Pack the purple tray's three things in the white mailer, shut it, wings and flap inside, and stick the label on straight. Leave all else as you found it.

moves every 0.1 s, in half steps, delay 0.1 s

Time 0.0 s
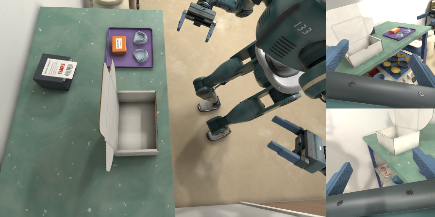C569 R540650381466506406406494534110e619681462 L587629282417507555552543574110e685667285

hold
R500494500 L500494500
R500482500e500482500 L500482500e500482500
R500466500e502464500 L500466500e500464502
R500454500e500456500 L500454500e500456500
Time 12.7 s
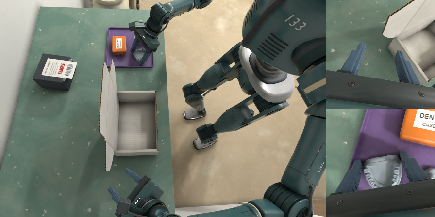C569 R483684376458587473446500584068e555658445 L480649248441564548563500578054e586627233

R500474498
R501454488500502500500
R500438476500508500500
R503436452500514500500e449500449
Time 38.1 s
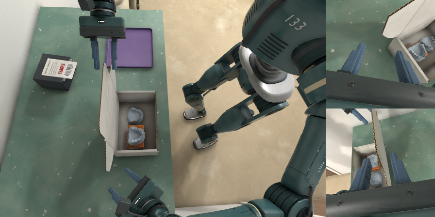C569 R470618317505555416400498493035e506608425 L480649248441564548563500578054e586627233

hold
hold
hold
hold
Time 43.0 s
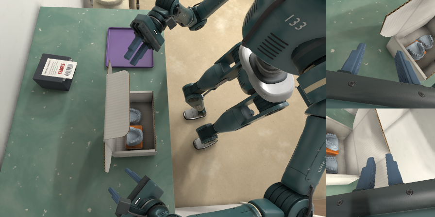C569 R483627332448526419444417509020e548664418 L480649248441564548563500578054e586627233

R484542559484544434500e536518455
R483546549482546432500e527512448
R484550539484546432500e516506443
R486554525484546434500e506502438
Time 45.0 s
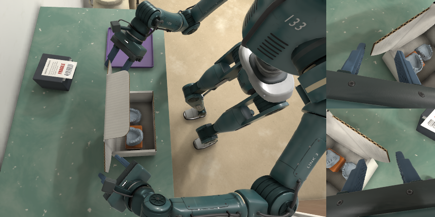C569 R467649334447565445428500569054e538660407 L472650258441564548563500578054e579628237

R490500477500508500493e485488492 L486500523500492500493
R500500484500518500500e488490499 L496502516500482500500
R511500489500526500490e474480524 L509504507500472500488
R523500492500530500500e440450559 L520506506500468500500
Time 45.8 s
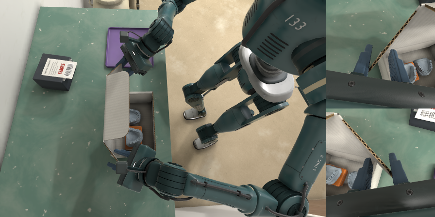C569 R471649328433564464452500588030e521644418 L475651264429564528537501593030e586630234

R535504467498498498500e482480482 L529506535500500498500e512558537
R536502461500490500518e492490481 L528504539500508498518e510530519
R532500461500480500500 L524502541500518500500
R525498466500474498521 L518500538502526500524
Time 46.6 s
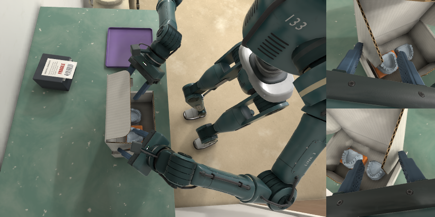C569 R482650316445564447431500572063e516637417 L484651278438564545559501581063e589641241

R502500496 L503502508500516500500
R500500516504490504500 L502500484496510504500
R498500542509486511500 L504498458491514509500
R498500564514482517500 L508498436485518515500
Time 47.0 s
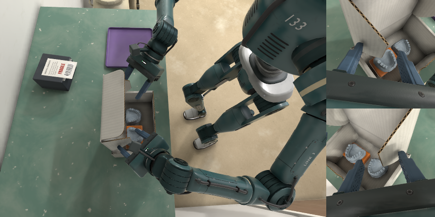C569 R482650318450565442422496563062e515635421 L485651276443564551569504573062e587640241

R503498575518478520500 L515500425478522518500
R500496580520476524500 L514498421474524520500
R492494580522472526500 L506494420474528522500
R477488570525470529500 L489486429471530525500
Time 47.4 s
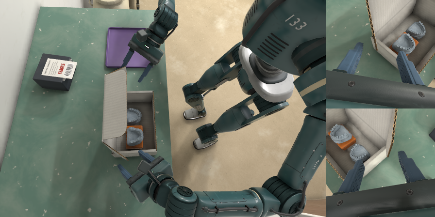C569 R482649334449564443415475547062e518630437 L487651260442564550578525557062e591637237

R461480552525468529500 L472480441469532525500
R452476521523464528500 L457474472472536523500
R447474485520460526500 L447474509476542522500
R453476463516462520500e470466473 L449478531480540518500
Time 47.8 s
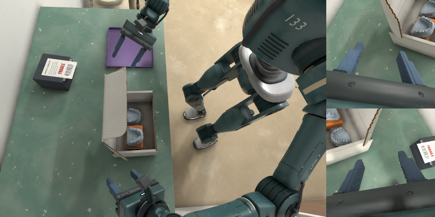C569 R474645342450564441415450517062e519620448 L480646251444564552582549528062e584632237

R465482463513470515500 L461484532485530513500
R480488474507480511500 L478490522491518509500
R493496489 L491494509
L498498502
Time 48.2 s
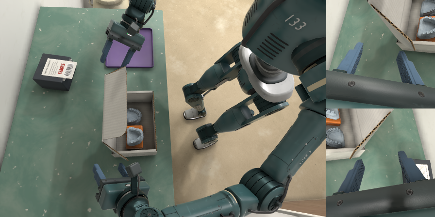C569 R467641336456564437419441496062e514615442 L472643257449564557581559507062e572628241

R500500500
hold
R500500498 L500500504500500500500
R501500492500498500500 L499500508
R500498480 L500498518500502500500
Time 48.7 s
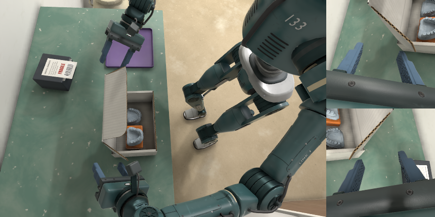C569 R467641335456564437419441496062e513615442 L472643257448564557581559507062e571628241

R501496468500498500500 L501498530500504500500
R502496462500496500500 L500498540500504500500
R504496458 L500498544
R504498456500498498500 L500496544500502498500
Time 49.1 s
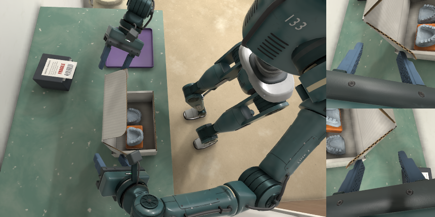C569 R467641328458564436419441494062e511615437 L473642264450564558581559505062e571629242

R504498458 L500498542500502496500
R511500467500498500500 L507500535500502500500
R524504482500496504500 L518504522499504506500
R531510493499496512500 L529510511499504512500
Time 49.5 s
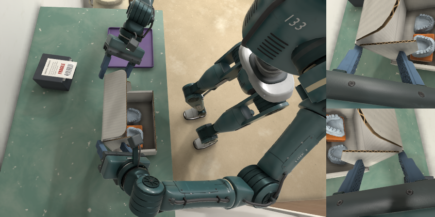C569 R469640320459565436419442492062e509616429 L474642272451565558581559504062e571631244

R534516499500496518500 L533516507496506518500e552524483
R536520501500494520500 L536522505496506520500
R534524503500494522500 L534526503496506522500
R530526503502492522500 L530526503496510520500
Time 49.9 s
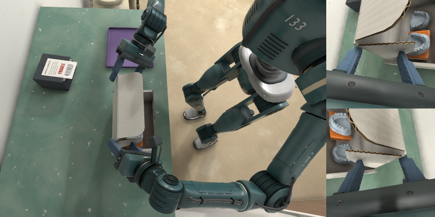C569 R477644320453559434428431489062e510619431 L481645273444559559572569499062e581636240

R526524502504488518500 L524526500494514518500
R520522502505482515500e504496517 L518524500491518515500
R512520503507476513500 L514520499489524511500
R508516505509472511500 L508518497489528509500
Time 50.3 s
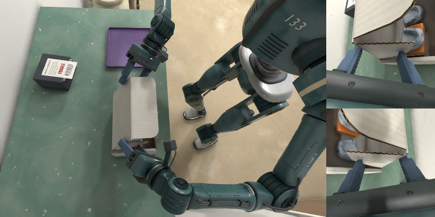C569 R482649321453555431440423480062e513622434 L486650273444555562562578488062e589640240

R506516503511472509500 L506518499489528509500
R504514502509474509500 L504514498489526507500
R502510502505480507500 L504510498491520505500
R500506502504488504500 L502508500496512502500
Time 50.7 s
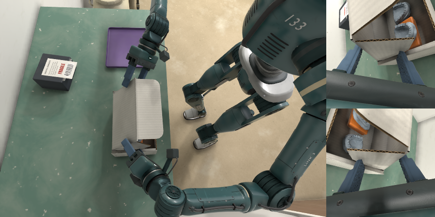C569 R483652322463557426452421463062e512617437 L487653273454556568552580470062e586639241

L502506500
hold
L502504500498500500500
hold
hold
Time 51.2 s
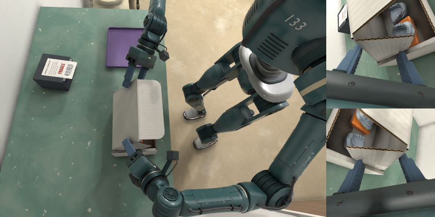C569 R483653322465557426454421460062e512616438 L488654273456557569550580467063e585639241

R497496508 L500502500
R496492520
R493484533498502498500
R492478541496508496460
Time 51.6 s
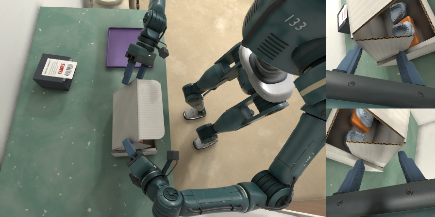C569 R483651325465557426454421461062e512615440 L488654273456557569550580467062e585639241

R499468532491522485460
R510460517485538472460
R520454504477550466460
R524454496474556461460e498528478
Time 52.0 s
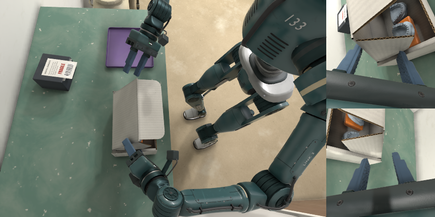C569 R483644331458556429436426480037e515615445 L487654273456557569551580467062e585639241

R527454491474560459467e488524461
R528454485474560459500
R527462470473556463500
R527474452477550466500
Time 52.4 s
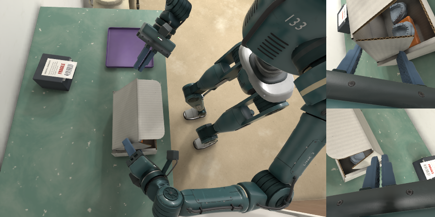C569 R489633328445556438418449527001e513620437 L487654273456557569551580467062e585639241

R527486428481546468500
R527496408483542472500
R530502396482538474500e495496361
R532504395482536474500e492456373
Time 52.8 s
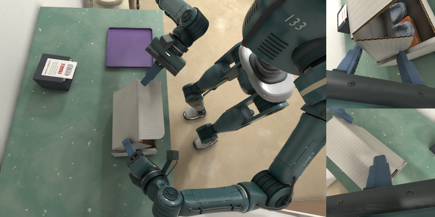C569 R496631311440561449424475560000e510627411 L487654273456557569551580467063e585639241

R530504394484536476500e498438379
R528508400484534478500e509438390
R522514418488526483500e514450415
R514522437491516487500e514462441 L500500498
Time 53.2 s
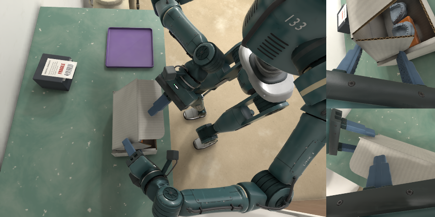C569 R502632289438566457440495580000e509616384 L487654273456557569551580467062e585639241

R508530459495508493500e509474465 L499498490
R502534474498502498500e508494481 L498492480500498500500
R502530484e507506489 L493484465500494496500
R501522488 L484480456501492488460
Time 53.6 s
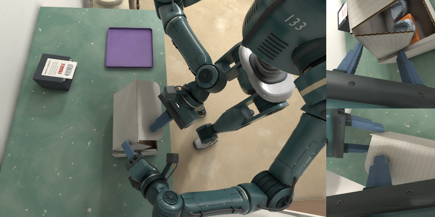C569 R503638280438567459445500583000e512610374 L487653270455557569551579467062e585638241

R501512494 L468484457501486472460
L457492468502482456460
L455496484503482452460
L460500500502484456460
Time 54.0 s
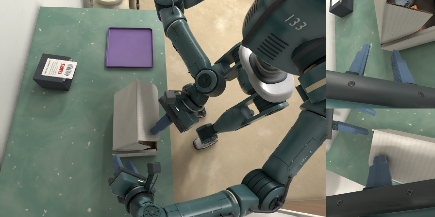C569 R504640279438567459444500583000e513611373 L480650261463567565573564475035e574630241

L472504521499486466500
L484506541498490476500
L491510553500494482500
L494510558501496488500
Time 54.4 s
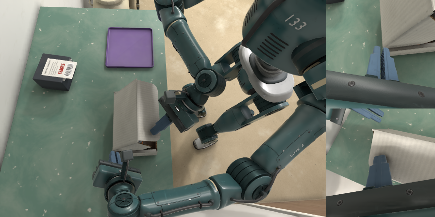C569 R504640279438567459444500583000e513611373 L474651267475574562588545482000e562623247

L497508548501496492500
L501506534501498494500
L500504518
hold
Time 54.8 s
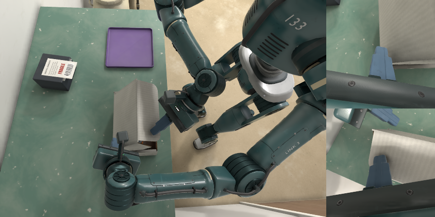C569 R504640279438567459444500583000e513611373 L474653277478576562591539484000e560625250

hold
hold
R498504500 L506500501
R498506500500502500500e498488498 L512502503
R500512500e498484496 L518502506
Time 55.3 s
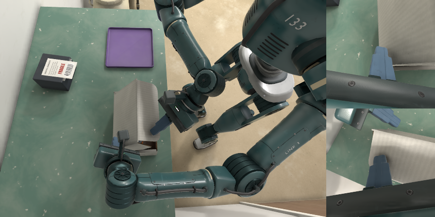C569 R503641279438567459444500583000e513611373 L475653277478576562591539484000e560626250

R502520498500502500500e500492496 L523500510500502500500
R500530500e502506498 L523498516
R500536502 L520498518
R497538506 L517502514
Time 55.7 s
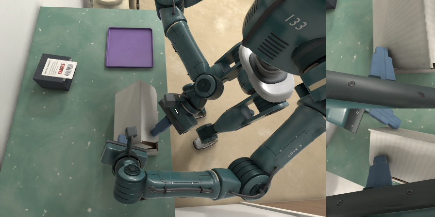C569 R504646279438567459445500584000e512610373 L479653280478575562590540484000e564628248

R493536507 L511506507
R489530507 L506506503
R489522505 L504506500
hold
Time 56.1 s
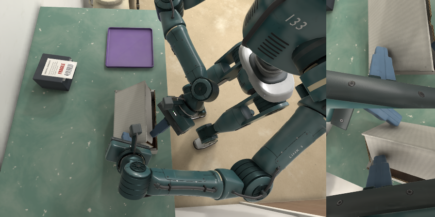C569 R503652280438567459445500583000e513613374 L481653281478575562590540483000e566630247

hold
hold
R496506504e498492498 L502504500
R497510506e496488500
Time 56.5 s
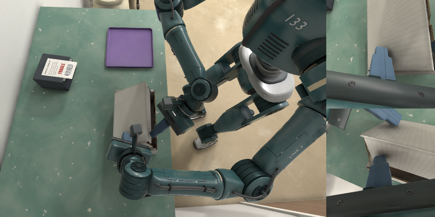C569 R503653280438567459445500583000e513614375 L482654281478575562590540483000e567630247

R501512506502504498500e498490498 L504508502500502500500
R505518507e500494496 L508512505
R508520505500502500500e502502496 L508514505500502498500
R508522505e504510496 L508516505
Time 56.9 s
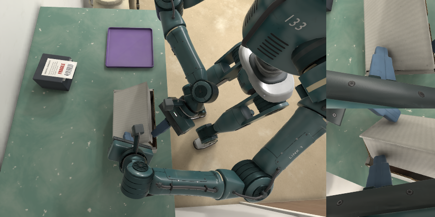C569 R505656281438567460446500584000e512612374 L483655282478575562590540483000e568631247

R516514506e504508496 L508518505
R523502510 L508522503
R526476527 L508530501
R522454544504500502540 L508534503498500500500
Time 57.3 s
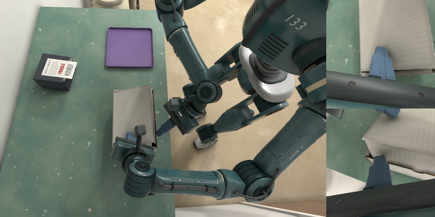C569 R509658283437567460446500584000e513613374 L484658282479575563590540482000e569633247

R490454557511494507540 L504534500
R453468566519488512540 L502530500
R427480573525484514539 L500522500
R414488574530480519500
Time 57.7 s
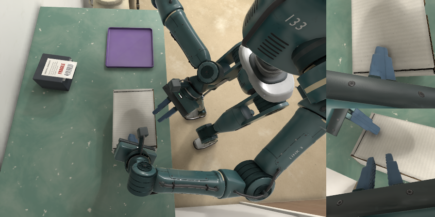C569 R504649297435567463442488580024e508607383 L486664282479575562590540482000e571635247

R411490574530480519500 L498496500
R409490574530480519500e485454573 L498484500500498498500
R409490574530480519500e489452571 L498472498503492494500
R411490574530480519500 L496466496505484490500e497484490
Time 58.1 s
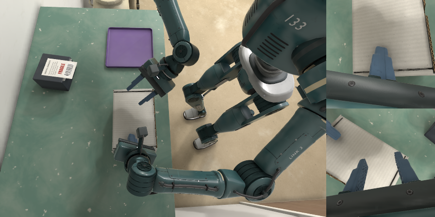C569 R484647313431565468434462565050e503598400 L485662282479576562591538484000e571635247

R411490574530482519500 L497468494509478485500
R411490572530482521500 L497474492512474481500
R411492572530480519500 L495478489510472481500
R413494570528480519500 L495476491510472481500
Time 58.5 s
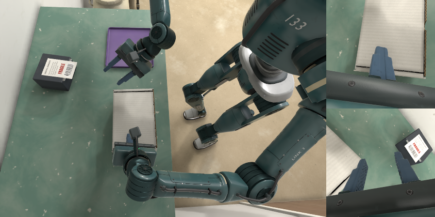C569 R465645329426561473434439543050e503590415 L485656281478574563596527502000e570633245

R418504562526482519500e508484541 L495476491510472481500
R425514553525484516500 L495478491510472481500
R432526542521486512500 L495478489512472481500
R436538534517490510500 L495478491512474481500
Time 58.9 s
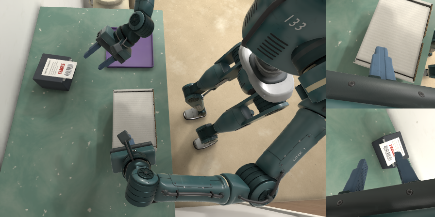C569 R447646342422557475438424521050e505587424 L484651279475573564596512525000e570631244

R444552523513492509500 L497482494508480485500
R453560512511492509500 L496488496505486490500
R465550507507494507500e496524482 L498494496503492494500
R476536504506496503500e496514483
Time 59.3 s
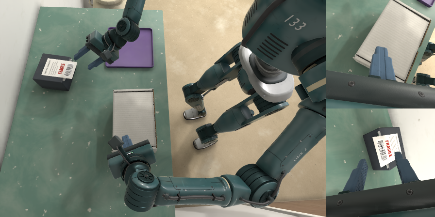C569 R435657347420554476442419509050e504593424 L483647277473572564592500538000e570630244

R488518501
R498508500
hold
hold
R496502498500500500480
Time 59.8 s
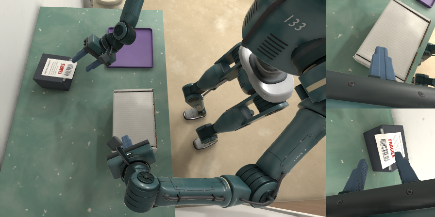C569 R433661347420554476443418507050e504595421 L483647277473572564592500539000e569630244

R488506495
R477510492500498500500
R467512489
R467508493
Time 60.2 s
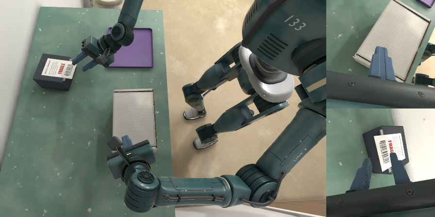C569 R430662346420554475442418506030e503596419 L483647277473572564592500539000e569630244

R470504497
R478498502
R484498502
R486498503500500502500
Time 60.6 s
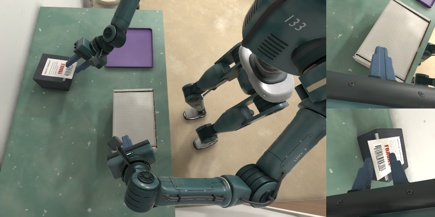C569 R424663345420555475442419506031e503598416 L483647277473572564592500539000e569630244

hold
hold
R500500500
hold
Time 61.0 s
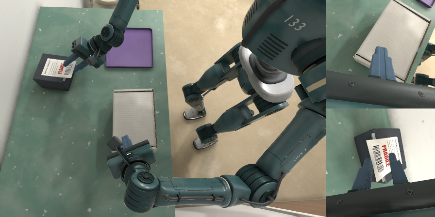C569 R423663345420554475443418506030e503598415 L483647277473572564592500539000e569630244

R500500500500500500470
hold
hold
hold
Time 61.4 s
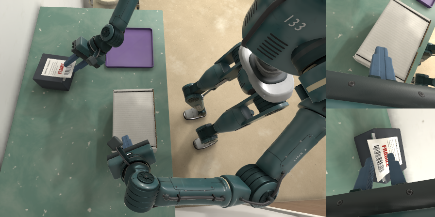C569 R423663345420554475443418506021e503598415 L483647277473572564592500539000e569630244

hold
hold
hold
hold
